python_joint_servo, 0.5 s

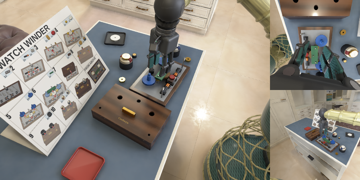R joints 123 35 76 103 117 89 22, 685 -65 116, 1 1 -100, 68 -73 0, 47. Torso joints 407. Base. Camera 768 517 653, 0 -65 -76, -100 -4 3
arm.servo_j([2.147, 0.605, 1.331, 1.797, 2.041, 1.558, 0.381])
arm.gripper.move(0.047)
torso.move(0.407)
base.move(0.000, 0.000, 0.000)

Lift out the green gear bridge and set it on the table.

arm.servo_j([2.124, 0.700, 1.370, 1.877, 2.022, 1.600, 0.083])
